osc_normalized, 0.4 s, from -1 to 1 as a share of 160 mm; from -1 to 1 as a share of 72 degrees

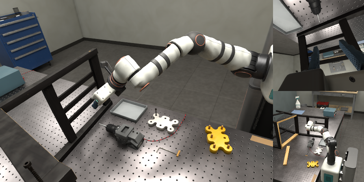R 439 -643 193, 0 -64 -77, 100 0 0, 59. Camera 876 -182 627, -68 -47 -56, -51 86 -10

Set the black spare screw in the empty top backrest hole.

[0.000, -0.001, -0.211, 0.000, 0.000, 0.000, -0.24]
